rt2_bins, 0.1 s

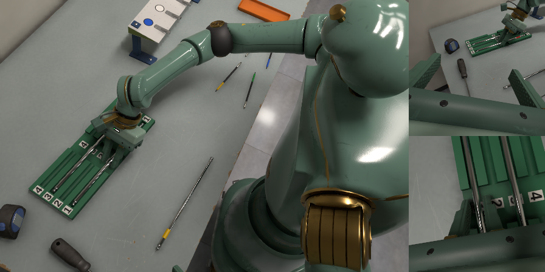R 575 104 21, 17 53 -83, 95 -31 0, 21. L 375 393 225, 76 -54 -36, -65 -69 -32, 110. Camera 361 437 856, -1 -50 -87, -96 -23 14

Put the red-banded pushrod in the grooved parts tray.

0 128 128 132 128 128 128 207 128 128 128 128 128 128 0
